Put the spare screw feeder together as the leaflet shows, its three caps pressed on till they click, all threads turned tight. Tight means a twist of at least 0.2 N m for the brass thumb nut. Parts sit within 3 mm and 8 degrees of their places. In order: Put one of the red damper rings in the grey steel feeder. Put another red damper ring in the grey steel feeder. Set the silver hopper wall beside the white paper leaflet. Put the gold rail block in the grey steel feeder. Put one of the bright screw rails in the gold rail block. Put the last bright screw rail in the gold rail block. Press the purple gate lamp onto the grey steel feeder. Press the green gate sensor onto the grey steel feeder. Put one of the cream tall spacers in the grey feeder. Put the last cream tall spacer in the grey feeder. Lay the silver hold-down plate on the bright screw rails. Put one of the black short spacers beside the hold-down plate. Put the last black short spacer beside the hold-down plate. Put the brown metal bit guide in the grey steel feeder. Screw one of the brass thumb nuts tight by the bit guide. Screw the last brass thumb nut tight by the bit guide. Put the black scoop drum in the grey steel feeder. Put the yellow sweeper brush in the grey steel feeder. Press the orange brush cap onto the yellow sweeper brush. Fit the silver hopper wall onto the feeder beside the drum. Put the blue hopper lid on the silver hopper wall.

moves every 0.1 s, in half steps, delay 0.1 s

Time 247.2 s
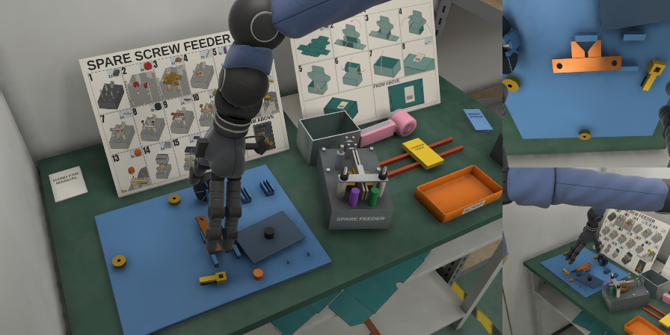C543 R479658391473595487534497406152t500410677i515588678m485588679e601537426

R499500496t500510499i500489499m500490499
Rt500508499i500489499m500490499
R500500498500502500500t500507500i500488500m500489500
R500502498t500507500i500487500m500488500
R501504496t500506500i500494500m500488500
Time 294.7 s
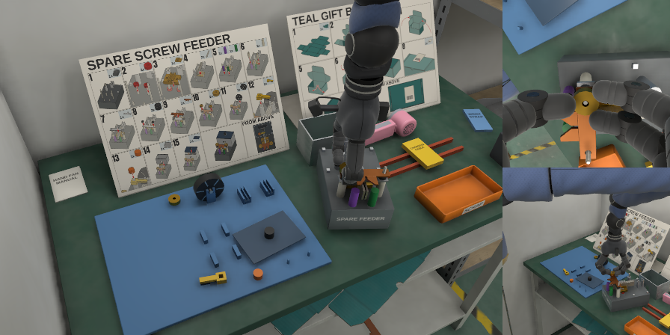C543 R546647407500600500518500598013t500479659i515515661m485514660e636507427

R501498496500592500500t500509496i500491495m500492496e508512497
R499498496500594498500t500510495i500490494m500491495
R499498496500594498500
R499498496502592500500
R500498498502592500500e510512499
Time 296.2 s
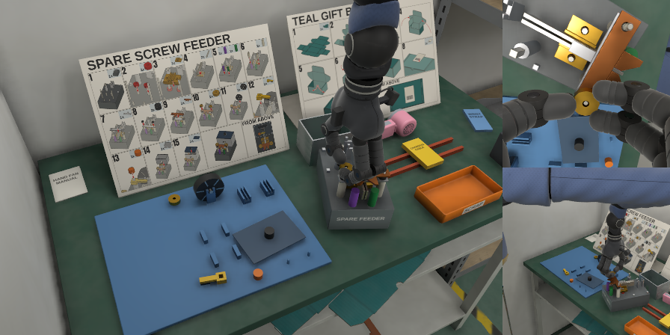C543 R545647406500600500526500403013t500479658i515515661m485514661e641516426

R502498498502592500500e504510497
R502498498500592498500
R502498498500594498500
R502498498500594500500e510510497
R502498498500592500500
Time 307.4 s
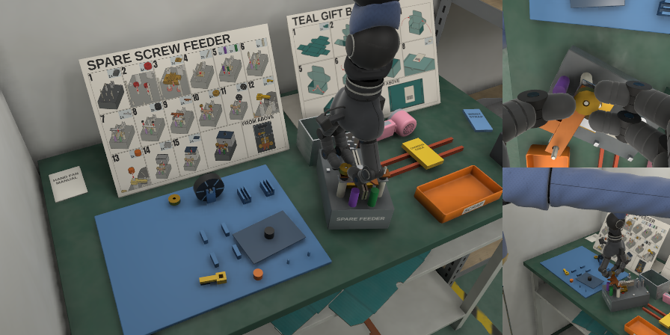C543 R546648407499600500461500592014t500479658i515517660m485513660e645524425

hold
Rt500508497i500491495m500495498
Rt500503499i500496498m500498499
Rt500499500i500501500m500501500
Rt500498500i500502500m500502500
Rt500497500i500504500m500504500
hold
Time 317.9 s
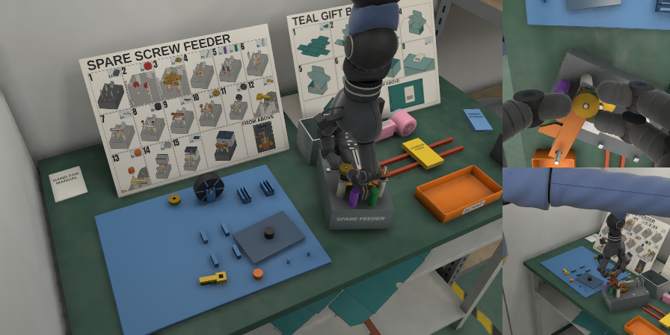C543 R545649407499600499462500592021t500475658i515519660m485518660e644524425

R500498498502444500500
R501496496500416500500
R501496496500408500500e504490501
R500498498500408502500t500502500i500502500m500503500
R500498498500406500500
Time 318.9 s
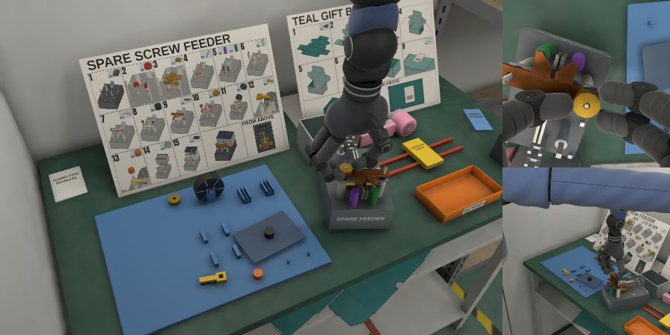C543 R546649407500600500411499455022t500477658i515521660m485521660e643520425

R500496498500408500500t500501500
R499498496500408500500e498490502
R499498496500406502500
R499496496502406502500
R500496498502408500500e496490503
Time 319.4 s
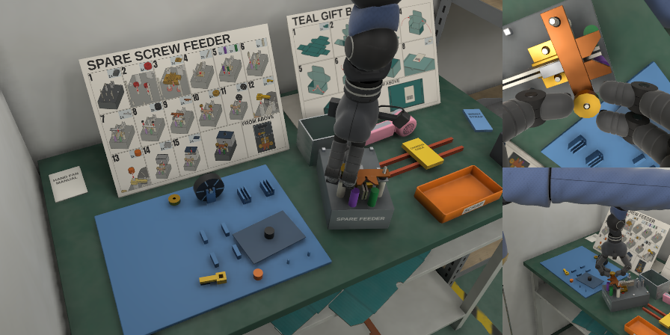C543 R546649407499600500480500402022t500477659i515521660m485521660e642518426

R499496496500408500500
R499498496500406500500
R500496498500406502500e498488500
R499496496500406502500
R499496496500408500500
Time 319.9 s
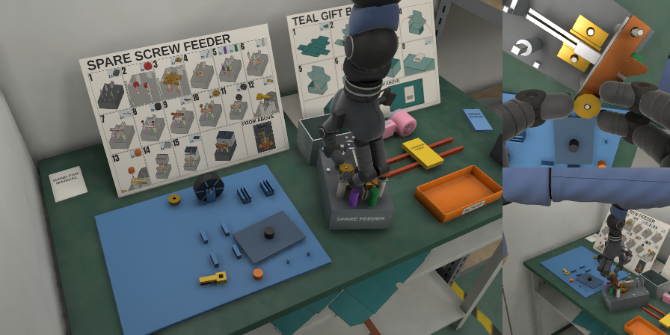C543 R545649407499600500565500424021t500477659i515521660m485521660e640515426

R501498496500408500500e494494501
R501498496500406502500
R502496498500406502500e500488500
R502496498500408500500
R499498496502408502500
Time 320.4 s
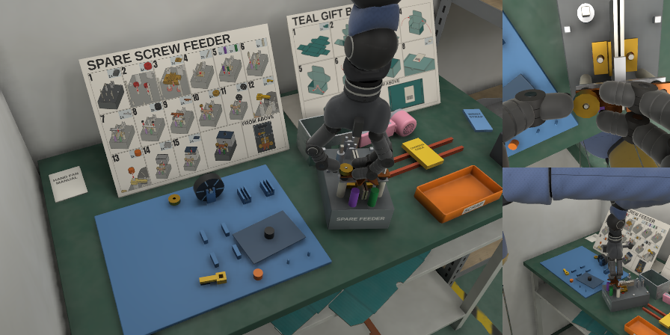C543 R546649407500600499600500504022t500477659i515521660m485521660e638512427

R499498496500406502500t500501500e500494500
R502496498500406500500t500501500
R502496498500408500500e498488502
R501498496500408502500
R500498498500406502500t500502499e498488500
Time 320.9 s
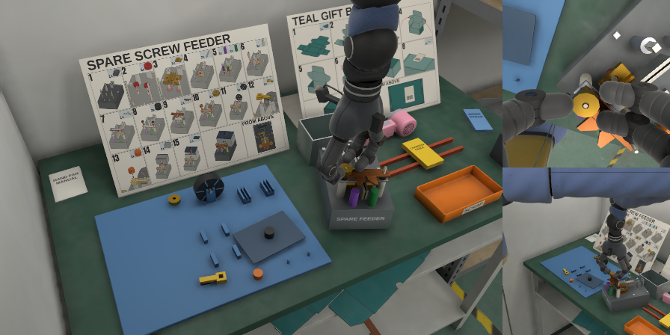C543 R546649406500600500559501581022t500477659i515521660m485521660e637509427

R500496498500406500500
R500496498500420500500
R500498498500456502500
R502498498t500502499
R502498498500498500500
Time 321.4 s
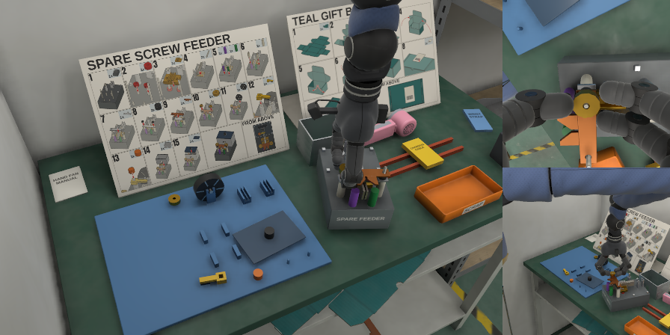C543 R545649406499600500506500600021t500477659i515521660m485521660e636507427

hold
Rt500502499
Rt500501500i500495500m500495500
hold
Ri500495500m500495500
Ri500495500m500495500
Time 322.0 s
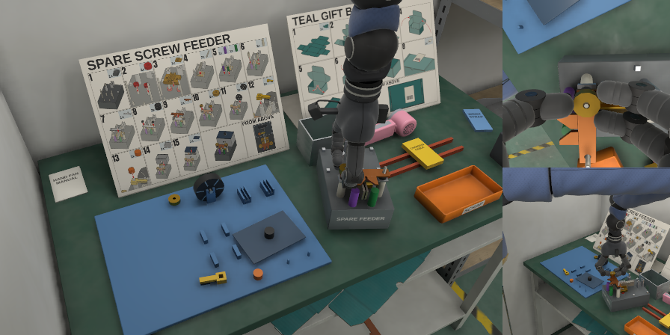C543 R546649406500600500506500600018t500477659i515517660m485517660e636507427

Ri500500499m500499500
Rt500505497i500497498m500498498
Rt500511495i500493496m500493496
Rt500516492i500488494m500489494
Rt500515492m500489494
Rt500515492i500488494m500488494
hold
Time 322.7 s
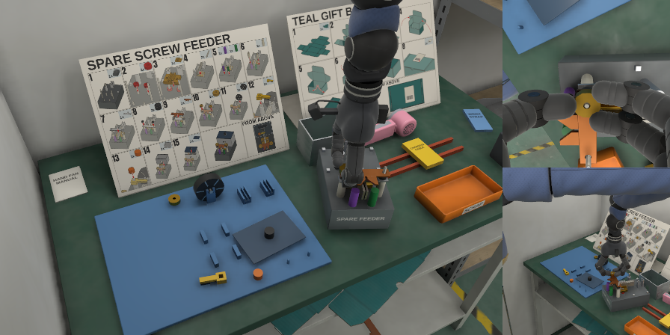C543 R545649406500600500506500600012t500480658i515514659m485514659e636507428

hold
R500496500502514500500
R500494500502550500500e506504499
R500494498500582500500
R500494500500594500500
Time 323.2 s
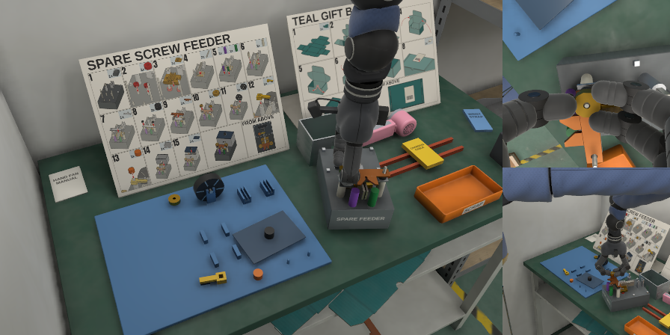C543 R545649406500600500531500595012t500480658i515514659m485514659e637508427

R500494500500594498500e506508499
R500494498502594498500
R500494498502594500500
R502494500500594500500e512512496
R502494500500594500500
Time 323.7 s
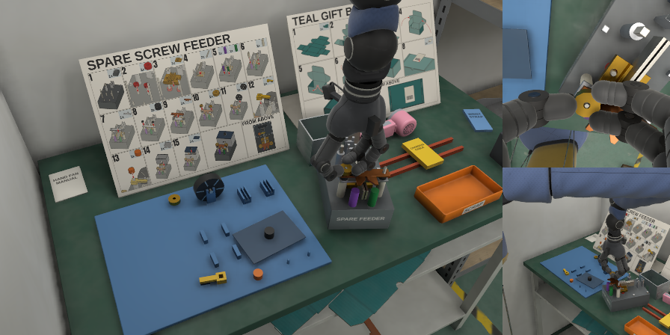C543 R545649406499600500594501534012t500480658i515514660m485514660e638511427

R502494498500594498500
R502494498500594498500e508506499
R502494498500594498500
R502494498502594498500
R502494498502594500500
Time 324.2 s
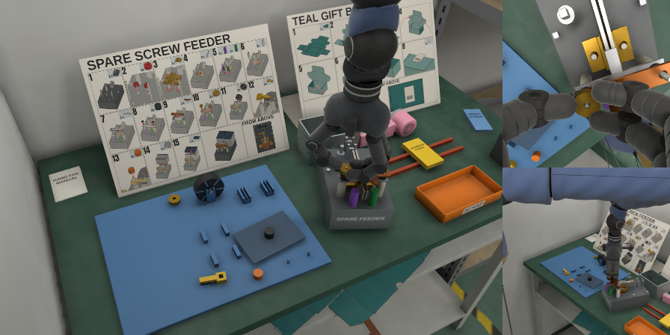C543 R545649407500600500585500447012t500480658i515514660m485514660e640514427

R502494498500594500500e508510497
R502494498500594498500
R502494498500594498500
R501494496500594500500e508508497
R501494496500594500500
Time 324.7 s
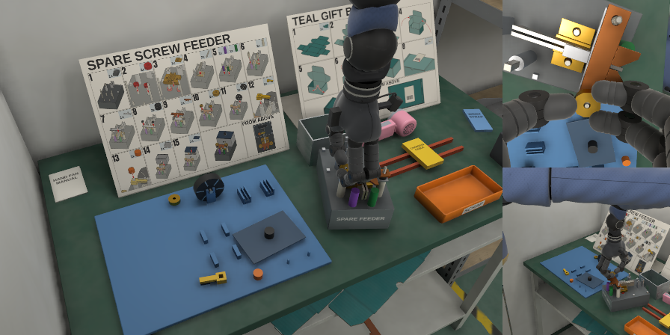C543 R545649407500600500509500400012t500480658i515514660m485514660e641517426

R501494496500594500500
R501494496500594500500e508508497
R499494496500592498500
R499494496500592498500
R499494496500594500500e508510497
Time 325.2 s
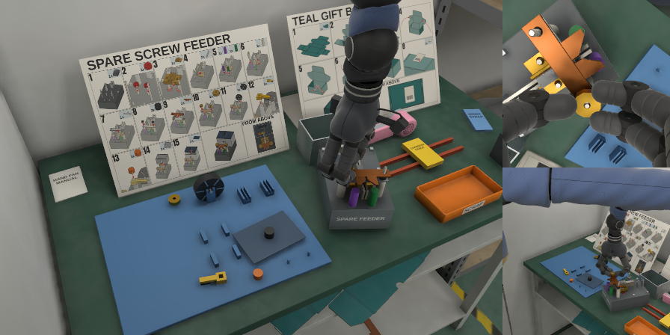C543 R546649407500600500428500431012t500480658i515514660m485514660e642520426

R499494496500594500500
R499494496500594500500e506508497
R499494496500596500500m500487493
R498494498500596500500
R498494498500594500500e506508497
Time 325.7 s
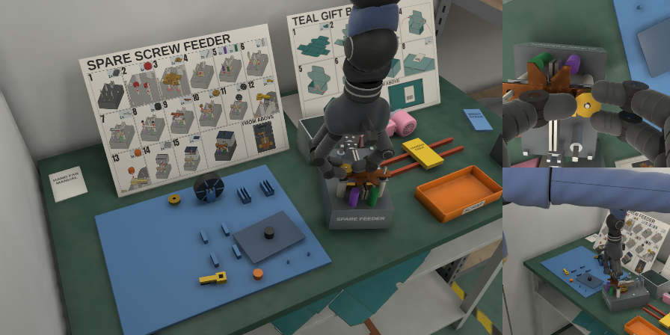C543 R546649406500600500401500514012t500480658i515514660m485515660e643523425

R498494498500576500500
R498494498500540500500
hold
Rt500514493m500485491
hold
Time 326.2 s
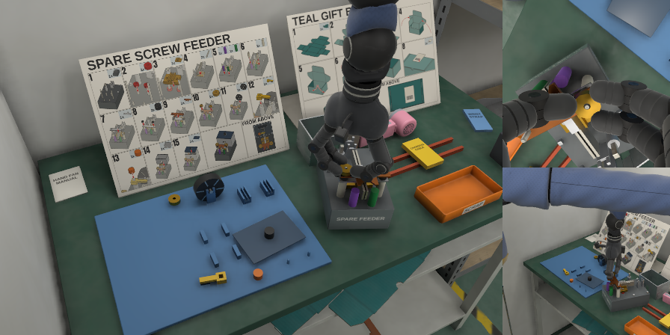C543 R546649406501600500416501555012t500480658i515512660m485516660e643523425

R500494500500518502500
R500494500502556502500e510504497
R500494500502578502500
R502494500500556502500
Ri500494496m500484491
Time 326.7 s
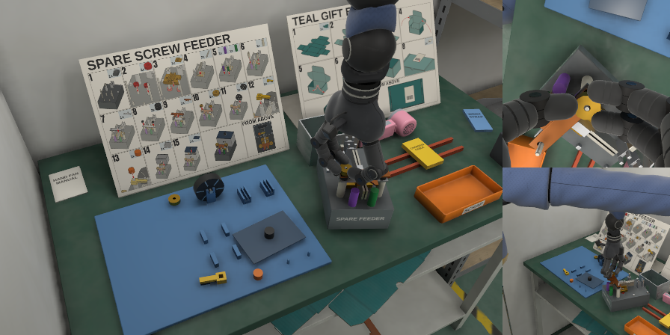C543 R545649406500600500444500583010t500481658i515510659m485517660e643525425

hold
R504494501500502500500
hold
Rt500511495i500496497m500486492
R504496501t500504498i500498498m500494497
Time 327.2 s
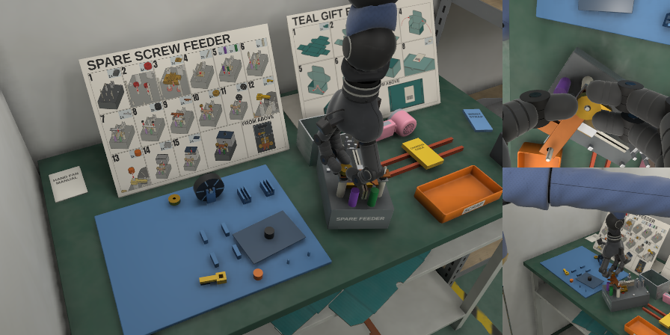C543 R545648406500600499448501585011t500480658i515509659m485518661e644525425

Rt500499500i500501500m500501500
Rt500498500i500502500m500502500
Rt500497500i500504500m500503500
Rt500496500i500505500m500503500
Ri500505500m500503500
Rt500499500i500506501
Rt500501500i500506501m500500499
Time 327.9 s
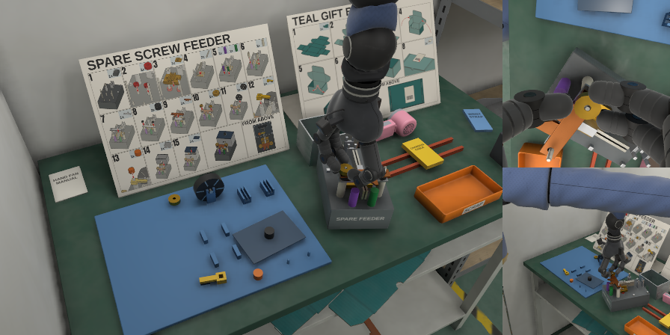C543 R545648406500600500448500586019t500476658i515512658m485522661e644525425

hold
R504496503502496500500i500506502
R504496503502464500500i500506502e504488501
R504496503500426500500i500507502
R504496501500408500500
R502498498500406500500i500505501
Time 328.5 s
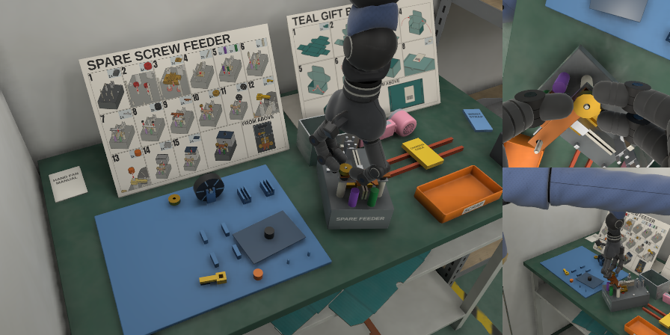C543 R546648407500600500421500561021t500477658i515518659m485522660e644523425

R499498496500406502500t500501500i500502500e500492500
R499496496500406502500i500501500
R499496496500406500500t500501501e498488502
R501498496500406500500
R500496498500406500500
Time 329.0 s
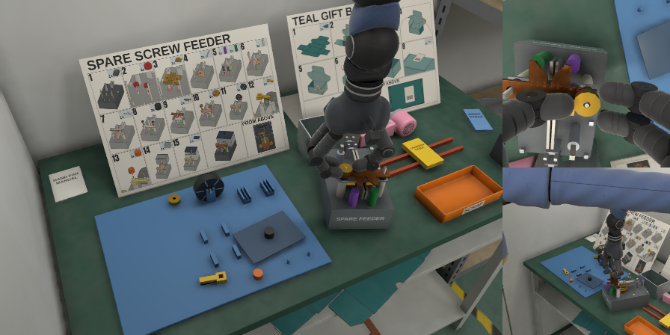C543 R546648406500600500403500474021t500477658i515521660m485522660e643520425

R500496498500406500500e496494501
R500498498500406500500
R499498496500406502500e496490501
R499498496500406502500
R498496498500406502500
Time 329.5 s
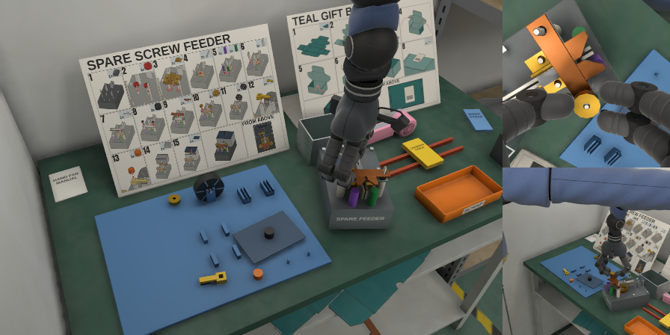C543 R546649406500600500461500408022t500477659i515521660m485522660e642518426

R499496496500418500500t500501499
R499496496502454500500e494494501
hold
hold
Ri500499500m500498500
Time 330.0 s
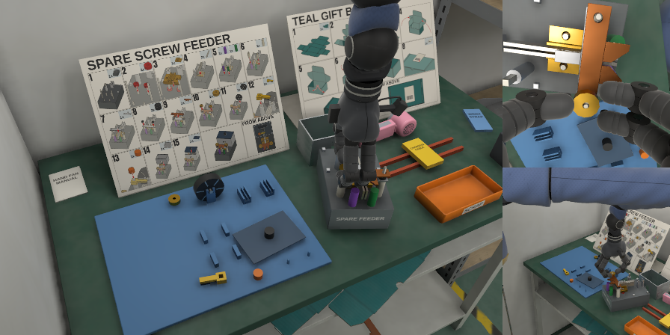C543 R546648407500600500508500400021t500477659i515521660m485522660e641516426

R499496496500500500500t500500499i500495500m500495500
Rt500500501m500495500
Rt500501500i500495500m500495500
Rt500501500i500495500m500495500
Ri500495500m500495500
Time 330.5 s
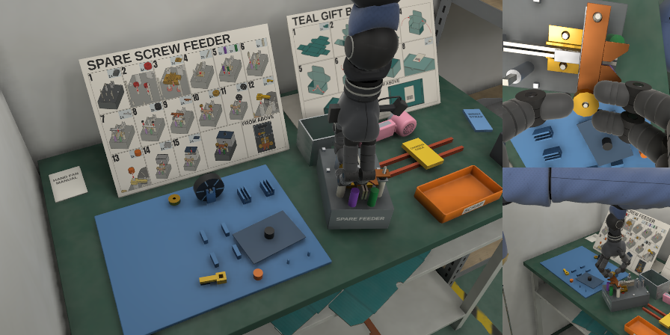C543 R546648406500600500508500400015t500477659i515514660m485515661e641516426

Ri500499500m500500499
Rt500506498i500497498m500497498
Rt500512494i500493495m500493495
R500498498t500516491i500488493m500488493
Rm500487493
Rt500516492i500486493m500486493
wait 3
R500498498500526500500
R500498498500560500500
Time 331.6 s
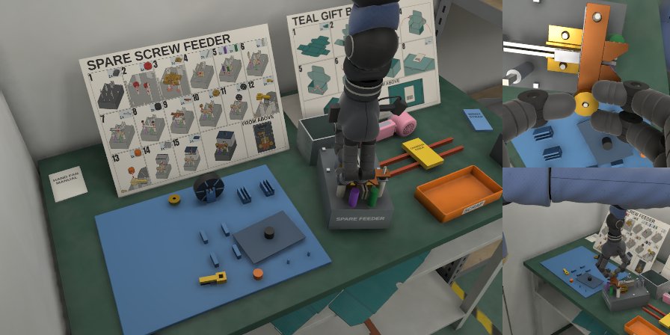C543 R546648406500600500500500400013t500479659i515514661m485515661e641517426

R500498498502578500500e504510497
R497500496502584500500
R496500497500586500500m500482491
R496500497500584500500e504506499
R496500499500560500500t500514493i500493493m500480489
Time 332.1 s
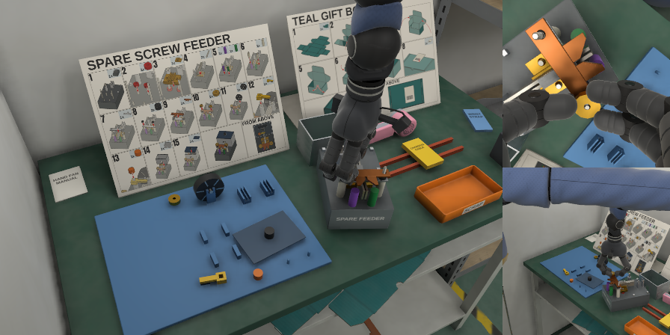C543 R546648406499600501431500428010t500480658i515507658m485518662e643519426

Ri500496497
R496500501500506498500i500499499m500480488
hold
R496500499500502500500
R496500499500530500500
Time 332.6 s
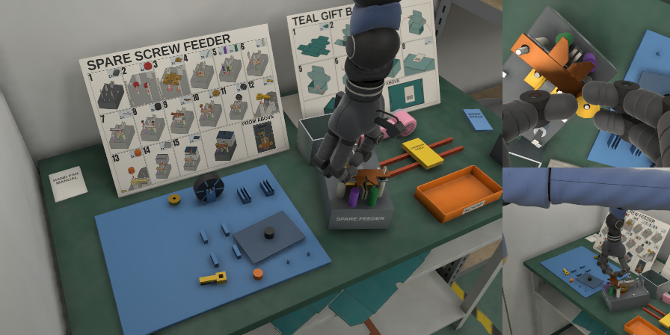C543 R546648406500600500423500436009t500481658i515505656m485518662e643519426

R498500498500570500500
R498500498500590500500i500500501m500479487
R496500499500596498500e502506500
R496500501500594498500i500503502m500477486
R496498501500562500500t500515493i500503503m500475485
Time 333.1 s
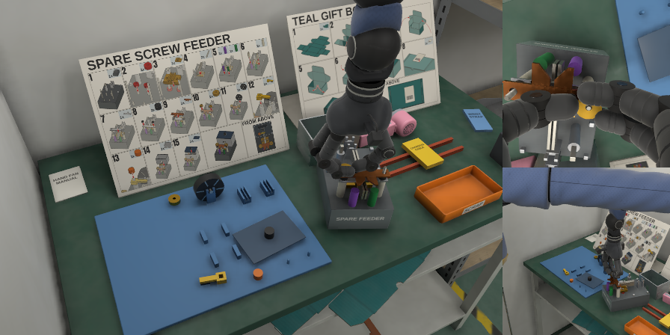C543 R546648406500600500400500508005t500482657i515500654m485519662e643521425

R496498503500524500500i500506505m500474486
Rm500477487
hold
R496498501500506502500
R498498500500538502500i500508506
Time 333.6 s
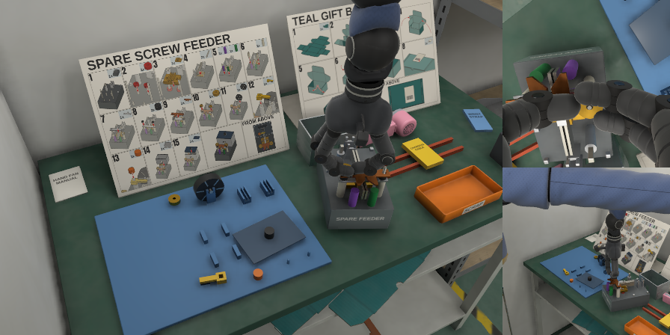C543 R546648406500600500402500519003t500483657i515499655m485518662e643522425

R498498500500576500500e504506497
R498498500500594500500
R496498501502596500500i500511507m500476486
R496500501502588500500e504510497
R494498501500554500500t500514493i500501500m500479490
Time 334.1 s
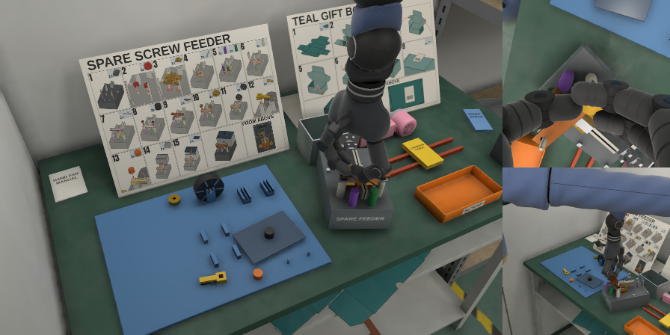C543 R547648405500600500444500583000t500486656i515496654m485518662e645524425

hold
Rm500478490
hold
Rt500510496i500501500m500484493
Rt500503499m500495498
Rt500499500m500501500
Rt500498500i500503500m500502500
R496500501t500497500i500505500m500503500
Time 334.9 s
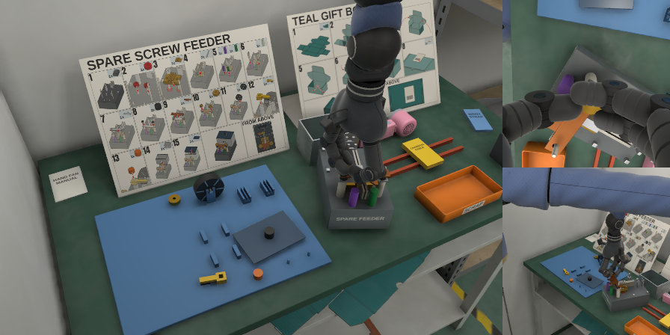C543 R546648406500600500450500587000t500484656i515495654m485519663e644524425

Rt500496500i500508501m500504499
Rt500493503i500516503m500506498
Rt500496502i500527506m500504497
Rt500498502i500526507m500499498
Ri500525507
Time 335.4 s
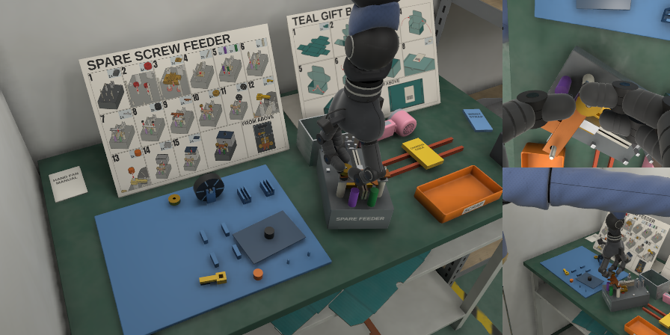C543 R546648406500600500451500587017t500478658i515511654m485524661e644524425

Ri500519507m500497500
hold
R500498498500492500500i500496501
R501496496500456500500i500490499
R501496496500422500500i500490498e500490502
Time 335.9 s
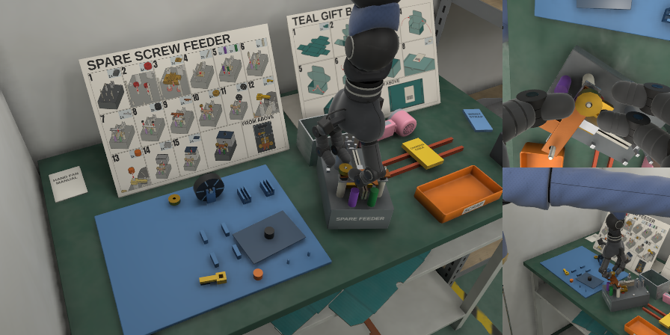C543 R546648406500600500445500583025t500478658i515529662m485521660e644524425

R499496496500408500500
R499496496500408500500
R500498498500408502500i500499500e502492500
R500498498500406502500
R500496498500406500500
